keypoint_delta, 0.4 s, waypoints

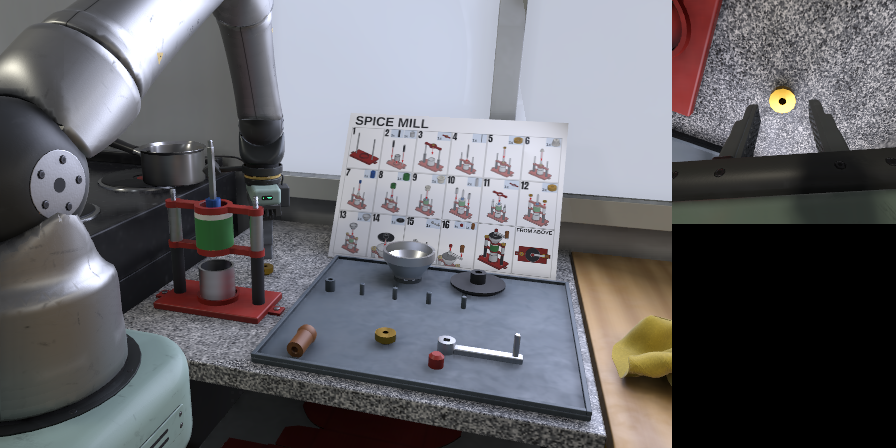R -126 363 1000, -1 100 0, -24 0 97, 47. Camera 414, 0 30 95, 100 -1 0

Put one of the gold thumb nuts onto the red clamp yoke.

R500535497506501509493500495
